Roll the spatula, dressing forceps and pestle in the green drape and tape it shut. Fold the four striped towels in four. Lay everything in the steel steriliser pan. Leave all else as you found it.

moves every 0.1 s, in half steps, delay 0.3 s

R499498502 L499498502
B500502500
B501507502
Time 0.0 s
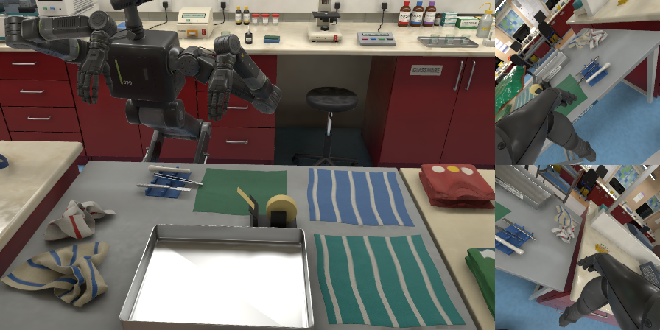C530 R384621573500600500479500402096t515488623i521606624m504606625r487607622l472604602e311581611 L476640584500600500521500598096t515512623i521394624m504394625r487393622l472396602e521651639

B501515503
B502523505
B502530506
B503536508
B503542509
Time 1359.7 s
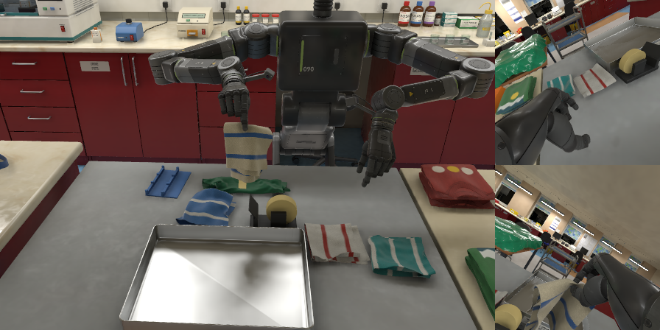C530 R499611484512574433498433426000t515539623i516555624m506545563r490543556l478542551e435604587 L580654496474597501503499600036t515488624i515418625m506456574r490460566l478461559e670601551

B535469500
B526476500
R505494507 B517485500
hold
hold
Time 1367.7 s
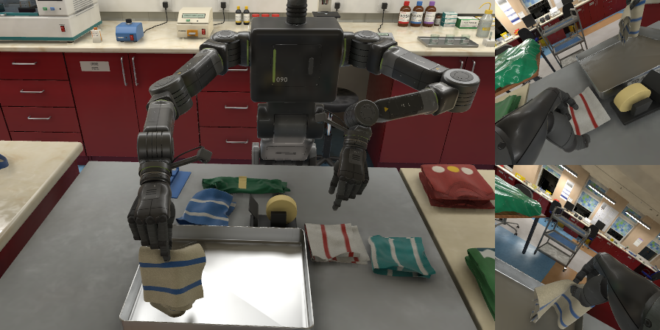C530 R465636400513592462498462407000t514539623i516554624m506545563r490543556l478542551e451602519 L558654472474597501503499600036t515488624i515418625m506456574r490460566l478461559e646601525

hold
hold
hold
hold
R501496505501500498500
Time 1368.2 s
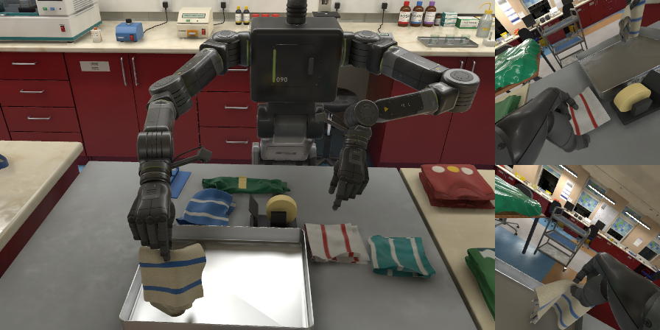C530 R465636400513592462498462407000t514539623i516554624m506545563r490543556l478542551e451602519 L558654472474597501503499600036t515488624i515418625m506456574r490460566l478461559e646601525

R501496510
R502494517503500499500
R500494523
R500492528504500500500e470492515
R499494530504500500500
R501492531504500500500
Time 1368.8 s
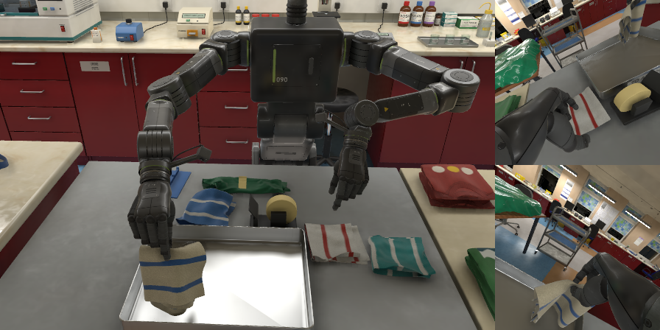C530 R465636401513592463498463407000t514539623i516554624m506545563r490543556l478542551e449602520 L558654472474597501503499600036t515488624i515418625m506456574r490460566l478461559e646601525

R502496533505500499500
R502496533505500499500
R502496533504500500500
R502494533504500500500
R502496533504500500500
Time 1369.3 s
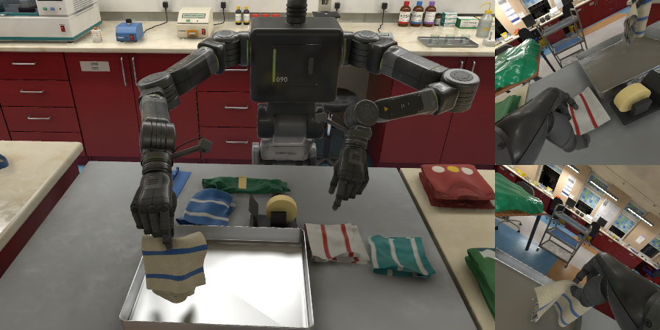C530 R465635408513593466497466406000t514539623i516554624m506545563r490543556l478542551e441601524 L558654472474597501503499600036t515488624i515418625m506456574r490460566l478461559e646601525

R500494532505500499500
R500496532505500499500
R500496532505500499500
R500498532506500501500
R503498532504498500500
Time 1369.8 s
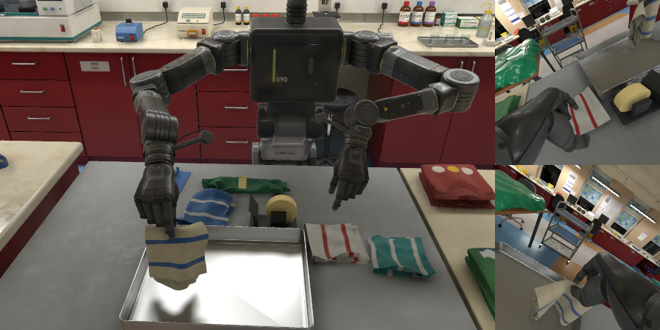C530 R465634416513594470497470405000t514539623i516554624m506545563r490543556l478542551e435602529 L558654472474597501503499600036t515488624i515418625m506456574r490460566l478461559e646601525

R502498533504498500500
R501498535505500499500
R501498535505500499500e480492519
R502500533506500501500
R502500533506500501500
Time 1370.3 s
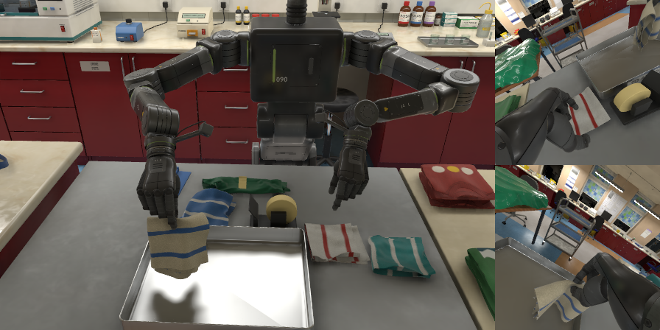C530 R465634424513596474498474404000t514539623i516554624m506545563r490543556l478542551e430601533 L558654472474597501503499600036t515488624i515418625m506456574r490460566l478461559e646601525

R502500533
R500502532505500499500
R502502529505500499500
R502504524505500499500
R503510523504500500500
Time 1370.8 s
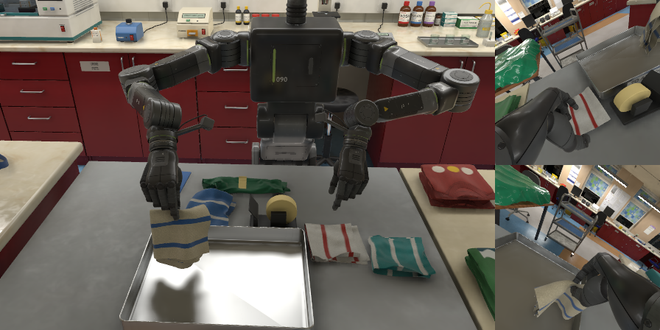C530 R465635432513597478497478402000t514539623i516554624m506545563r490543556l478542551e425600538 L558654472474597501503499600036t515488624i515418625m506456574r490460566l478461559e646601525

R502518520504500500500
R501522514
R500522507
R500522496
R502520485
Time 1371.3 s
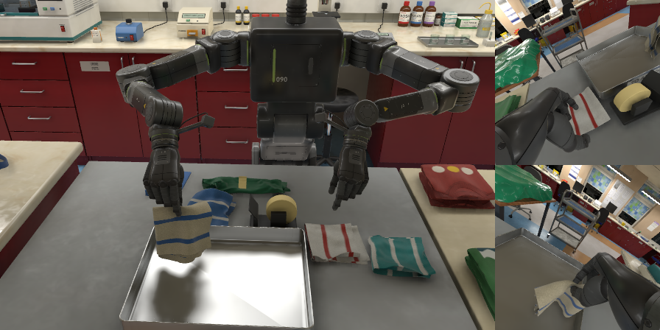C530 R465638437514597482497482402000t514539623i516554624m506545563r490543556l478542551e423601541 L558654472474597501503499600036t515488624i515418625m506456574r490460566l478461559e646601525

R501520478
R501518475
R501518478
R500518479
R500518479497500501500
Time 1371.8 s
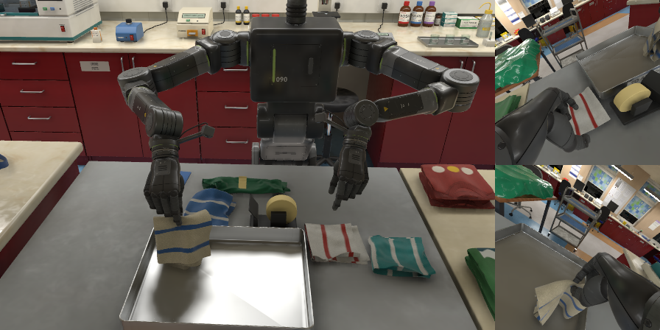C530 R464644435514597483497483402000t514539623i516554624m506545563r490543556l478542551e424603539 L558654472474597501503499600036t515488624i515418625m506456574r490460566l478461559e646601525

R500518479
R500518479496500500500
R499518481496500500500
R500516484
R501512487497500501500
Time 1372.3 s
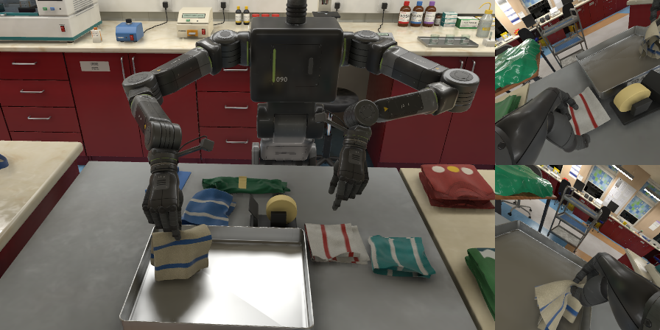C530 R464649430514597482497482402000t514539623i516554624m506545563r490543556l478542551e428606535 L558654472474597501503499600036t515488624i515418625m506456574r490460566l478461559e646601525

R502508489
R502504492
Re503494495
R500498500
hold
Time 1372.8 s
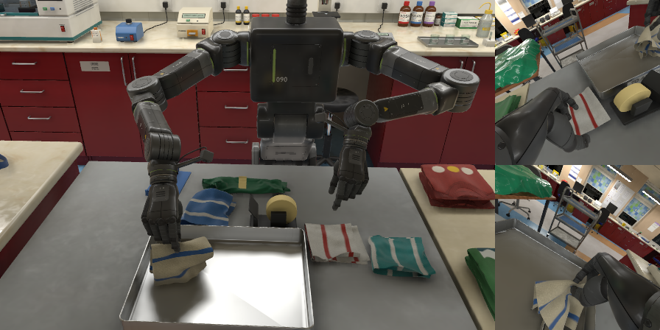C530 R464653425514597480497480402000t514539623i516554624m506545563r490543556l478542551e432608533 L558654472474597501503499600036t515488624i515418625m506456574r490460566l478461559e646601525

hold
hold
hold
hold
hold
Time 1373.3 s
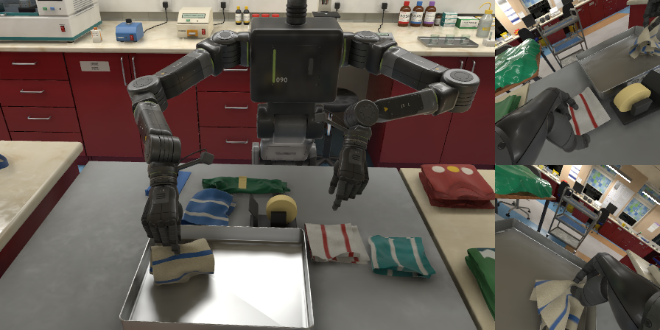C530 R464653424514597480497480402000t514539623i516554624m506545563r490543556l478542551e432607532 L558654472474597501503499600036t515488624i515418625m506456574r490460566l478461559e646601525

R499496502
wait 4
R501492503
R502488501497500501500
R502480501
R503476499497500501500
R502468497497500501500
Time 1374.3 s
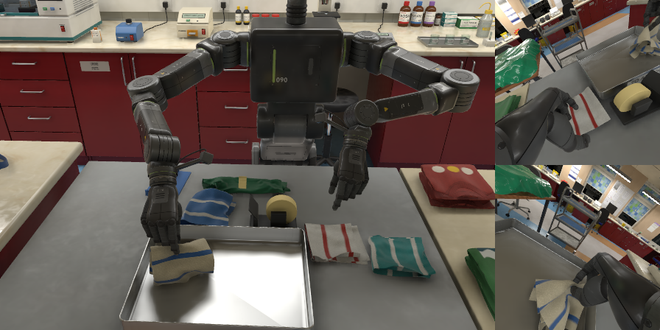C530 R464653424514597480497480402000t514539623i516554624m506545563r490543556l478542551e432607532 L558654472474597501503499600036t515488624i515418625m506456574r490460566l478461559e646601525

R501466494496500500500
R501466491495500501500
R501468491495500501500
R502468489495500501500
R501470487493500500500
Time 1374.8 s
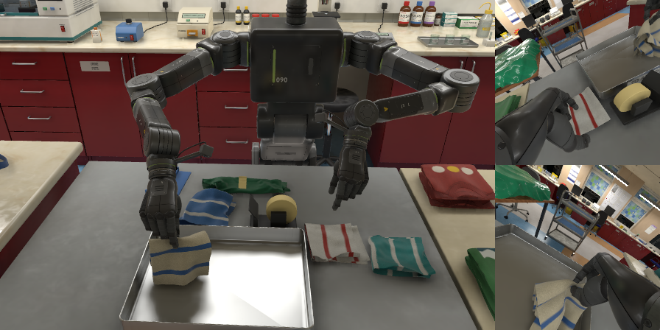C530 R464647423513596477497477403000t514539623i516554624m506545563r490543556l478542551e431605532 L558654472474597501503499600036t515488624i515418625m506456574r490460566l478461559e646601525

R500472484493500500500
R499472481491500499500
R501472478491500499500
R501474475491500499500
R500476472490500501500
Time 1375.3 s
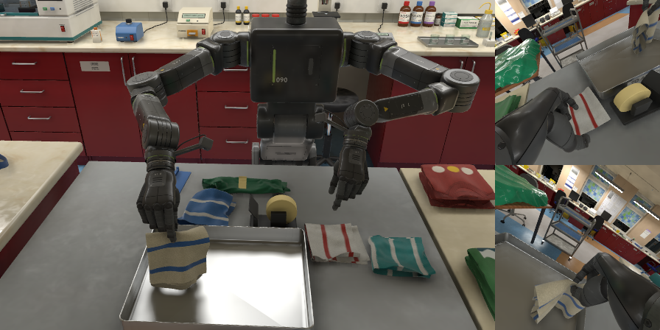C530 R464640419513595472497472404000t514539623i516554624m506545563r490543556l478542551e433603531 L558654472474597501503499600036t515488624i515418625m506456574r490460566l478461559e646601525

R500480472490500501500
R502486473490500501500
R500492472491500499500
R500496472493500500500
R500498472493500500500
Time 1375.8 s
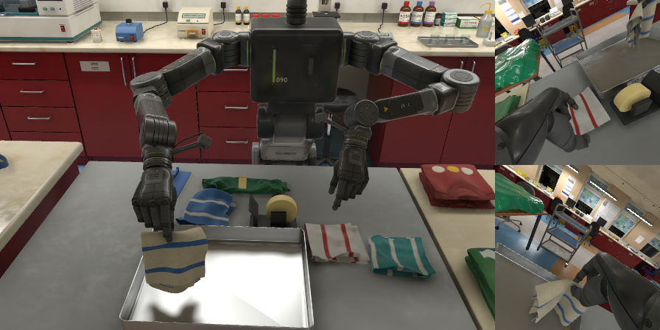C530 R464635412513593465498465406000t514539623i516554624m506545563r490543556l478542551e436603528 L558654472474597501503499600036t515488624i515418625m506456574r490460566l478461559e646601525

R501498470493500500500
R498500471493500500500
R499500469491500499500
R501502470490500501500
R502504473
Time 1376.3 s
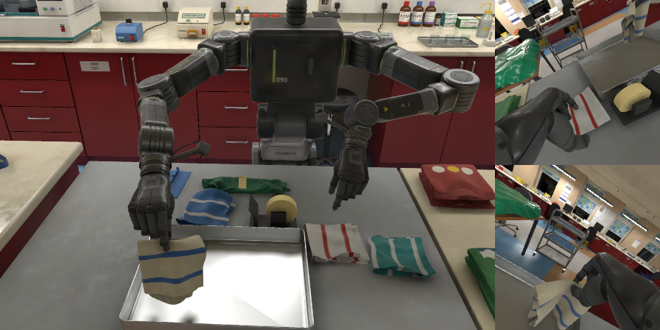C530 R464634405513590459498459409000t514539623i516554624m506545563r490543556l478542551e443603524 L558654472474597501503499600036t515488624i515418625m506456574r490460566l478461559e646601525

R500504477495500501500
R500502484
R499502490496502500500
R500500496
hold
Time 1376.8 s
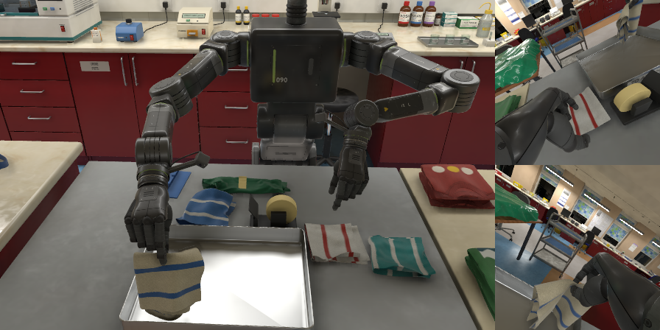C530 R464635397513588454498454411000t514539623i516554624m506545563r490543556l478542551e452604519 L558654472474597501503499600036t515488624i515418625m506456574r490460566l478461559e646601525

hold
hold
hold
hold
R501496505
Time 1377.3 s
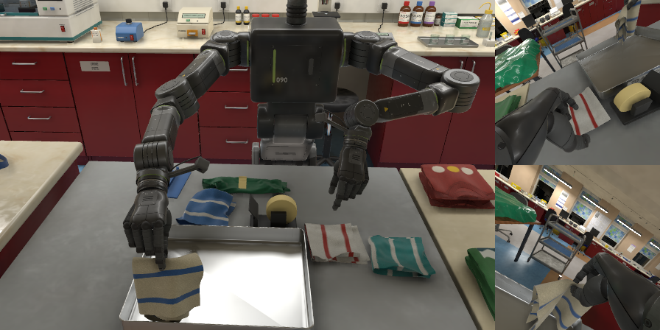C530 R463636395513587453497453412000t514539623i516554624m506545563r490543556l478542551e456604517 L558654472474597501503499600036t515488624i515418625m506456574r490460566l478461559e646601525

hold
hold
hold
hold
hold
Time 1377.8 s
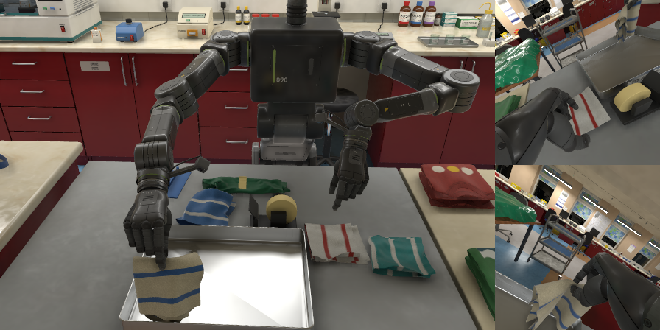C530 R463636395513587453498453412000t514539623i516554624m506545563r490543556l478542551e455604517 L558654472474597501503499600036t515488624i515418625m506456574r490460566l478461559e646601525

R501502505
R501506505
R500512504
R500514504500498500500
R501516510
R502514517
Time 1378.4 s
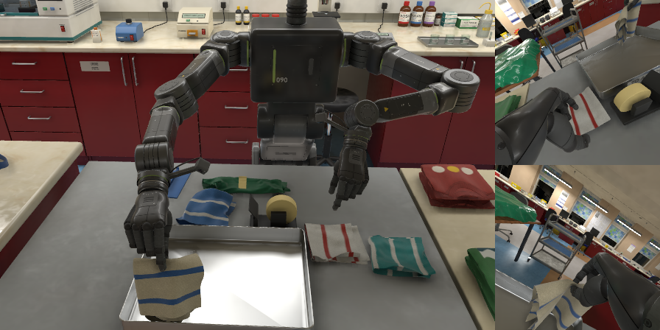C530 R463638395513587453498453412000t514539623i516554624m506545563r490543556l478542551e455605518 L558654472474597501503499600036t515488624i515418625m506456574r490460566l478461559e646601525

R499512525e462504517
R500510532e455504522
R501506535
R502508536
R503506534
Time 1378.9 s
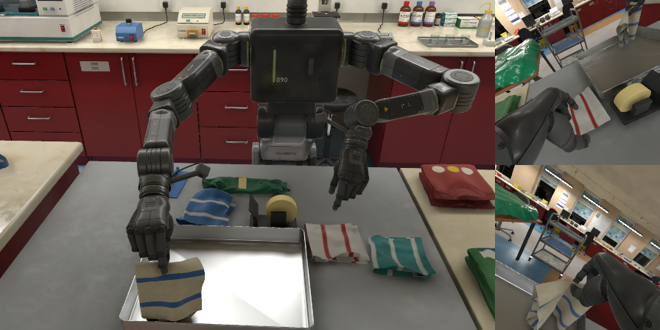C530 R463642398513587453498453412000t514539623i516554624m506545563r490543556l478542551e451607520 L558654472474597501503499600036t515488624i515418625m506456574r490460566l478461559e646601525

R504506533
R503504532
R502506533
R502508533
R503508532e476504518
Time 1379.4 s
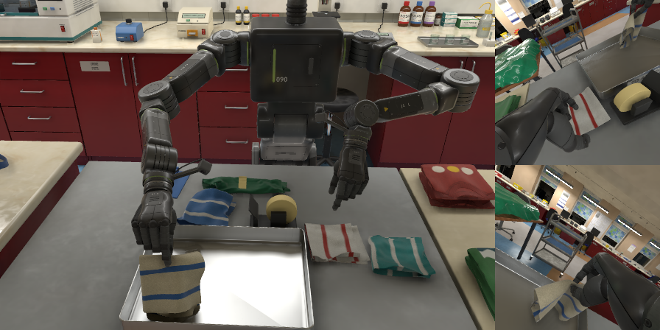C530 R464644406513587453498453412000t514539623i516554624m506545563r490543556l478542551e441609526 L558654472474597501503499600036t515488624i515418625m506456574r490460566l478461559e646601525

R503508527e480504519
R501504522
R502502517
R501502514
hold
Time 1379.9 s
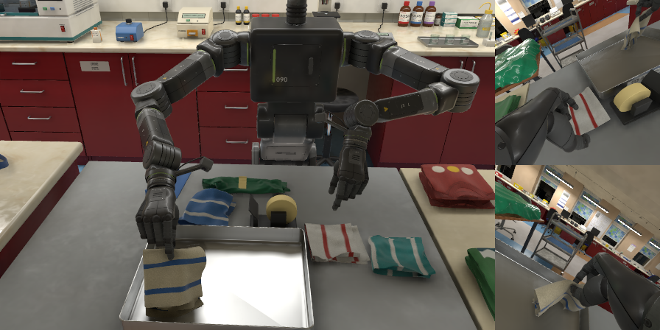C530 R464646413513587453498453412000t514539623i516554624m506545563r490543556l478542551e435611532 L558654472474597501503499600036t515488624i515418625m506456574r490460566l478461559e646601525

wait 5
R502498501
hold
hold
hold
hold
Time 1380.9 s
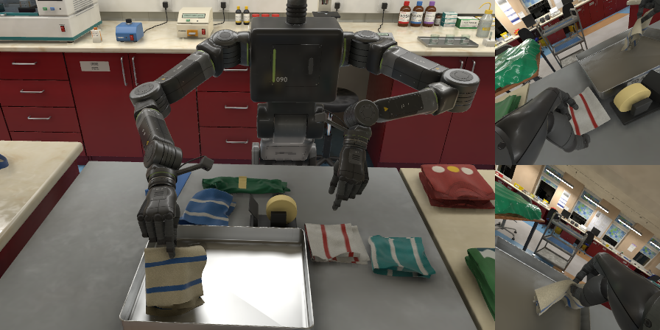C530 R464647415513587453498453412000t514539623i516554624m506545563r490543556l478542551e433612533 L558654472474597501503499600036t515488624i515418625m506456574r490460566l478461559e646601525

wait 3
R501498505
R501502510
R501506514
R501508519
R500512523
R501516526
R503520527503500499500
R503520527
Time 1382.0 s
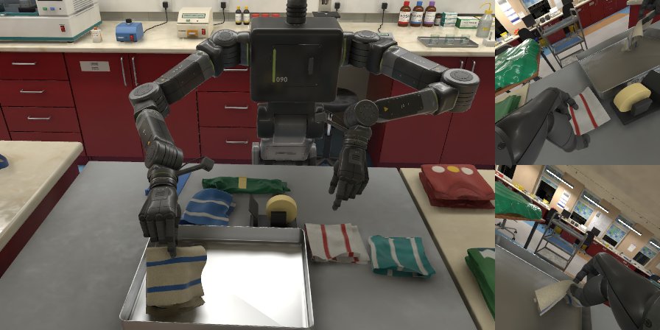C530 R464649417513587453498453412000t514539623i516554624m506545563r490543556l478542551e431614536 L558654472474597501503499600036t515488624i515418625m506456574r490460566l478461559e646601525

R501520526
R502522524502500501500
R501524522503500499500
R502524520504500500500
R501524519504500500500
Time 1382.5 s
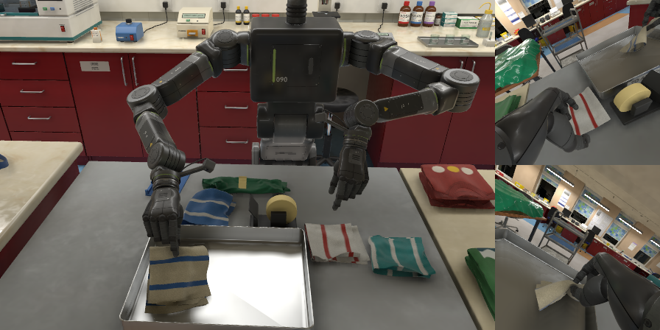C530 R464654423513588454498454411000t514539623i516554624m506545563r490543556l478542551e429617540 L558654472474597501503499600036t515488624i515418625m506456574r490460566l478461559e646601525

R501524519504500500500
R501526519504500500500
R502526517504500500500
R502522513505500499500
R503520511505500499500
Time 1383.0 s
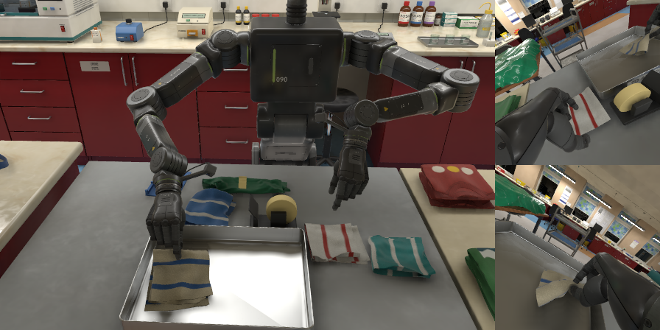C530 R464661428513589457498457410000t514539623i516554624m506545563r490543556l478542551e427620543 L558654472474597501503499600036t515488624i515418625m506456574r490460566l478461559e646601525

R502516508504500500500
R501510505
R501504503502500501500
hold
hold
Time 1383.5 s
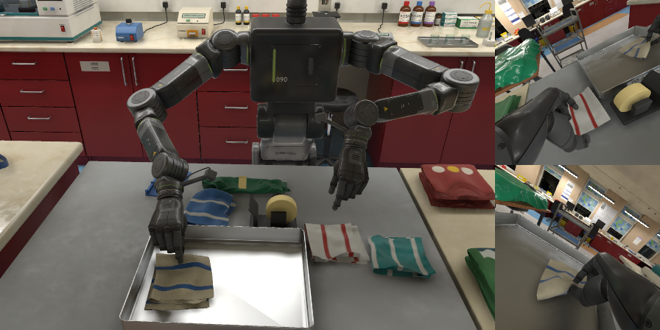C530 R464666430513591461498460408000t514539623i516554624m506545563r490543556l478542551e427622544 L558654472474597501503499600036t515488624i515418625m506456574r490460566l478461559e646601525

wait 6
R501502503
R501508505
R501510505
R501510505502500501500
R501510503e502496497
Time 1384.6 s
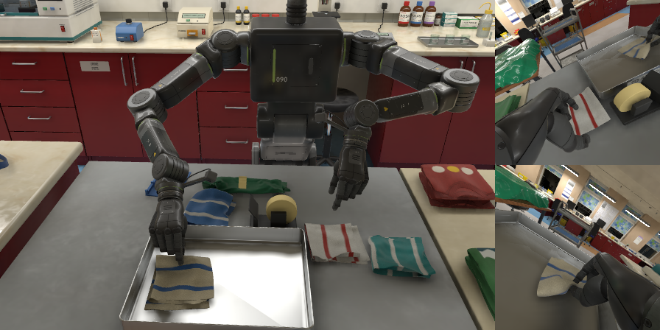C530 R464667430513591461498461408000t514539623i516554624m506545563r490543556l478542551e428622543 L558654472474597501503499600036t515488624i515418625m506456574r490460566l478461559e646601525

R502512504
R501506503
R501502503501500498500
hold
hold
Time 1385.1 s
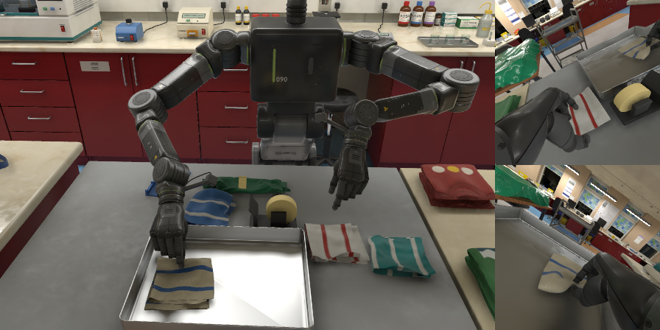C530 R464671431513592462498462407000t514539623i516554624m506545563r490543556l478542551e428622543 L558654472474597501503499600036t515488624i515418625m506456574r490460566l478461559e646601525

R501496503
Rt502512496i502488496m500500501r500499501
Rt501506498i501494498m500501503r500498503l500500502
R501498503t501496500i499505500m500497507r500499505l501497505
Rt501493501i499508501m500498510r500499505l501496506
R500496504t501492501i499509501m500499507l501498506
R500496504499502502500t500491501i499509501m500501504r500500502
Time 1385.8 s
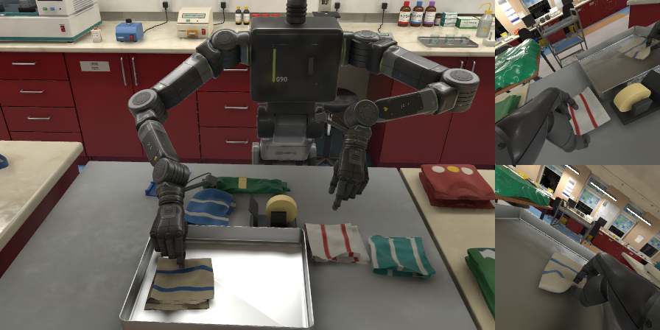C530 R464671431513592463498463407000t514538623i516554625m506545565r490542558l478542552e428622544 L558654472474597501503499600036t515488624i515418625m506456574r490460566l478461559e646601525

Rt500495500r500500502
R504498505t500496500r500500502
R502498508t500497500i500503500r500500502
R502496513
R501494514t500496500i500504500r500499501
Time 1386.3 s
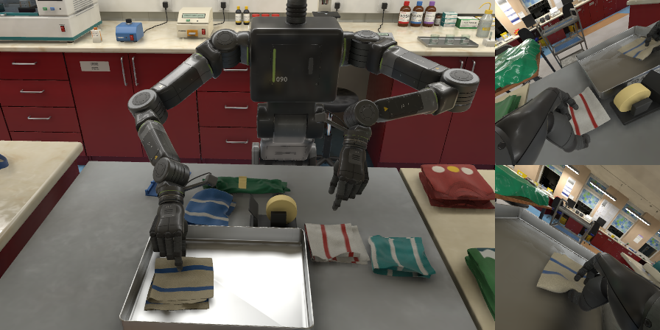C530 R464671432512592462497462407012t515528624i515566626m506544574r490541563l479539559e428623544 L558654472474597501503499600036t515488624i515418625m506456574r490460566l478461559e646601525

R502490517r500499501
R501484522t500496500i500504500
R500476528503500499500
R502468529t500497500i500503500
R502458524
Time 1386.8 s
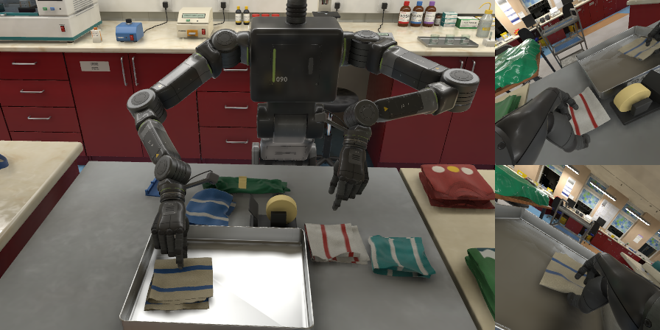C530 R465670434512592462497462407019t515524624i515570626m506544574r490541565l479539559e426623546 L558654472474597501503499600036t515488624i515418625m506456574r490460566l478461559e646601525

R503450518503498499500t500498500
R502446513
R502446508t500499500i500501500
R501448505502500501500t500499500
R502448504t500499500
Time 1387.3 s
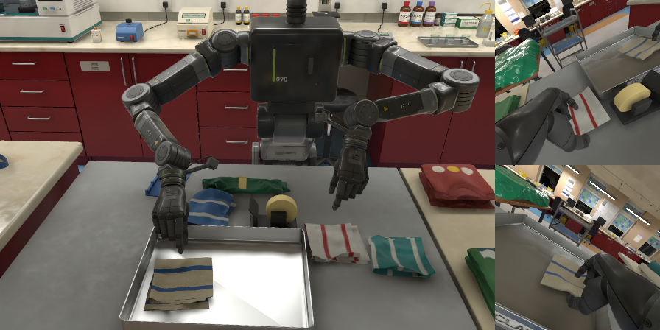C530 R465663440513592464497464407024t515520624i515574626m506544574r490540566l479539559e422619550 L558654472474597501503499600036t515488624i515418625m506456574r490460566l478461559e646601525

R501454503502500501500
R501462503i500501500e494476494
R501470503e496480495
R501480503
hold
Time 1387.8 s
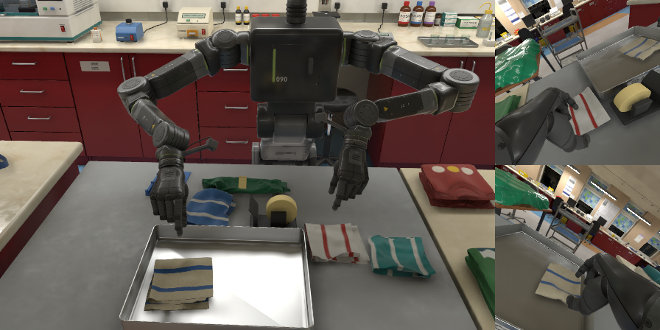C530 R465651441513593465498465406026t515519624i515575626m506544574r490540566l479539559e420614549 L558654472474597501503499600036t515488624i515418625m506456574r490460566l478461559e646601525

R502494501
hold
hold
R502496508 L501498498
R505492515496500500500t501498500i500501500 L501500494
R508488526493500500500 L500500488
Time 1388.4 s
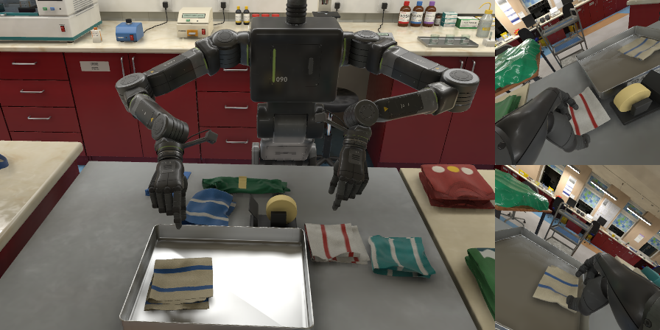C530 R465647441513593465498465406026t515519624i515576626m506544574r490540566l479539559e419611549 L558654472474597501503499600036t515488624i515418625m506456574r490460566l478461559e646601525

R512486532491500499500t500498500i500501500 L500502484
R516486541488500500500 L500504479
R517486547487500499500t500499500i500502500 L501508475
R520490549484500500500t500499500 L501508475
R520494549486500501500t500498500 L501508475
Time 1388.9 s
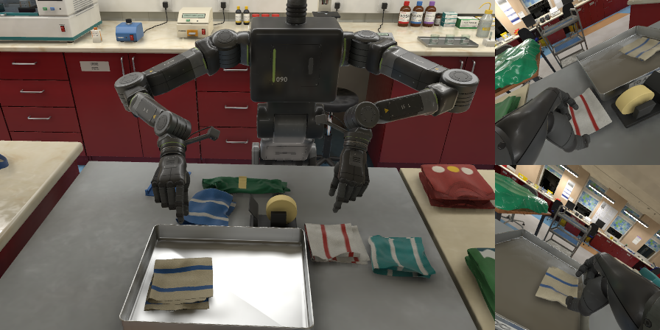C530 R466645445512592462498462408028t515517624i515577626m506544574r490540566l479539559e417611552 L558654470474597501503499600036t515488624i515418625m506456574r490460566l478461559e645601525

R525498549487500499500 L501510475
R523498548488500500500i500501500 L501512475
R526500547488500500500 L501512478
R526502547488500500500t500499500i500502500 L502512480
R526502547488500500500 L502512480
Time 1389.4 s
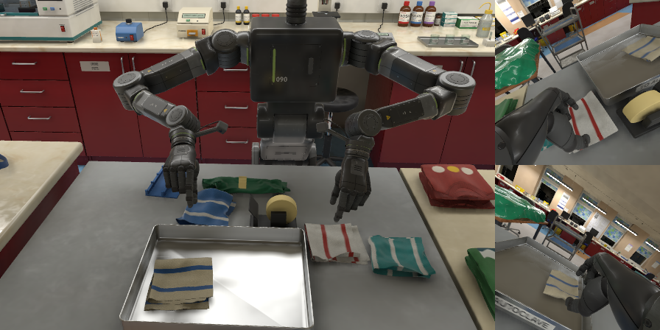C530 R470643456512586451497451413031t515515624i515578626m506544574r490540566l479539559e413614561 L558657464474597502503499600036t515488624i515418625m506456574r490460566l478461559e643602523

R526504547488500500500t500498500 L501514482
R527506545488498500500e496506519 L501516482
R529508546490498501500i500501500e497508517 L503518483
R529510546490500501500t500499500 L502520485
R530512547488500500500t500498500i500502500 L501522487e490504494
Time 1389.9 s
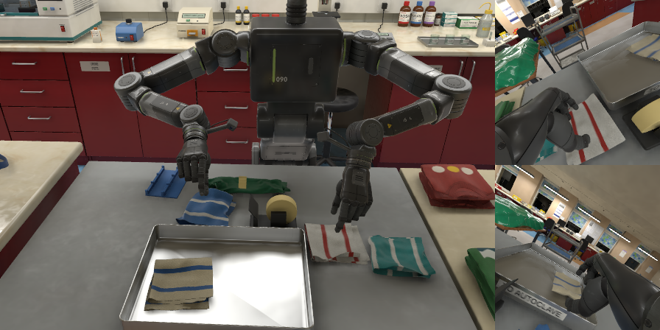C530 R476644467512581442497442418033t515514624i515580626m506544574r490540566l479539559e412617568 L558660458474597501503499600036t515488624i515418625m506456574r490460566l478461559e640604522

R533514547488500500500 L501524487
R532516544488500500500 L501522487
R528516539490500501500 L503520488
R525516533491500499500 L501518491498500499500
R520512525493500500500 L501514494
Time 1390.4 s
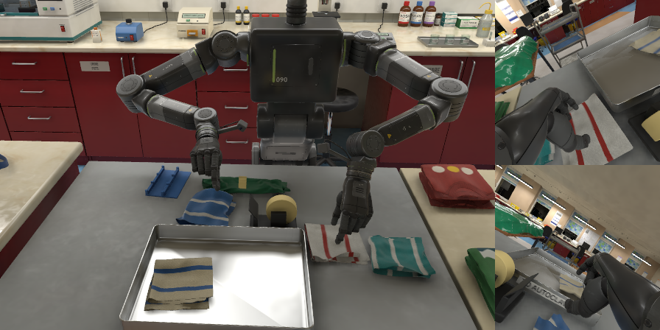C530 R483647478512575435498435424037t515512624i515582626m506544574r490540566l479539559e412621572 L558666454474597502503499600036t515488624i515418625m506456574r490460566l478461559e638606520

R515508518 L501508498
R507504511497500501500 L503504499
hold
hold
hold
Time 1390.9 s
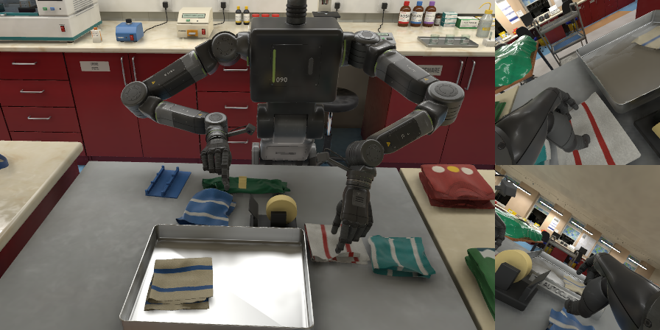C530 R488650485512571430498430429037t515511624i515582626m506544574r490540566l479539559e414627575 L558670451474597501503500600036t515488624i515418625m506456574r490460566l478461559e636608520

R502498501
hold
hold
L502496501
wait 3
L502498504
L501504505
L501512510
L501518510499500502500
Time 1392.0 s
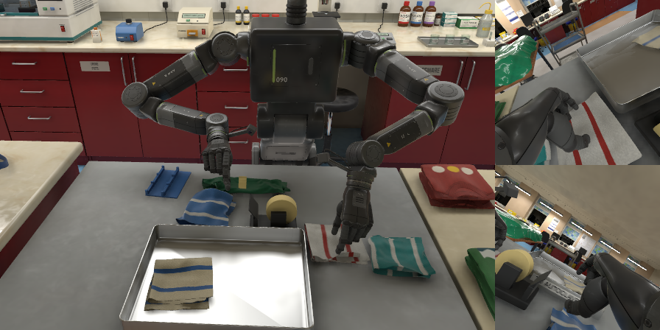C530 R489650485512570430498429429037t515511624i515582626m506544574r490540566l479539559e414628575 L558671451474597501503500600036t515488624i515418625m506456574r490460566l478461559e636608520

L501518510
L500512507
L500504504
L501502503
hold
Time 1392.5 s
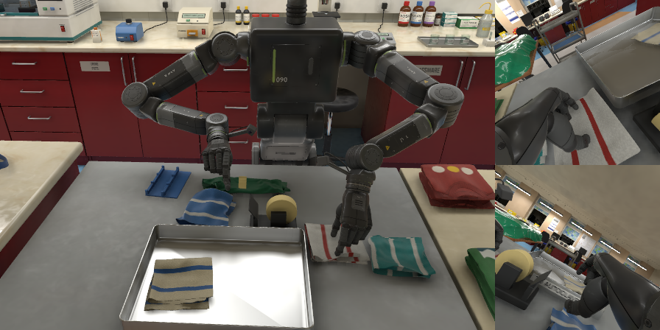C530 R489650485512570430498429429037t515511624i515582626m506544574r490540566l479539559e414628575 L558674453474596500503500600036t515488624i515418625m506456574r490460566l478461559e636611521

hold
hold
Lt501501500i500501500
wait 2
L501502505
L500502512
L502502520
L502502529
L504502537t499500500i499502501
L504502546
L503502550
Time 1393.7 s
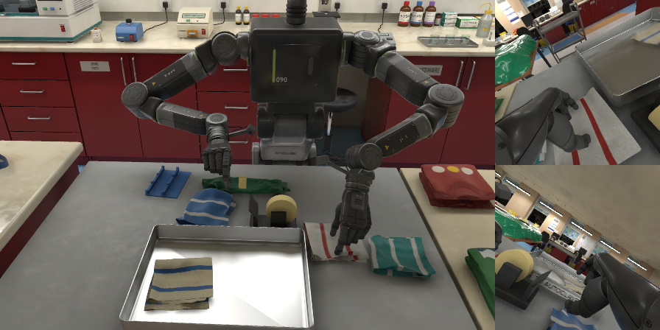C530 R489650485512570430498429429037t515511624i515582626m506544574r490540566l479539559e414628575 L558674455474596500503501600036t516488624i515418625m506456574r490460566l478461559e638611522

L503504550i500502500
L505504551503500499500t500496500i501502499
L505502551t500490499i501507499m500500497r500500498l501500498
L504502553t500486499i501512499r500500497
L502504552t500491499i501509499m500500497r500500497l501500497
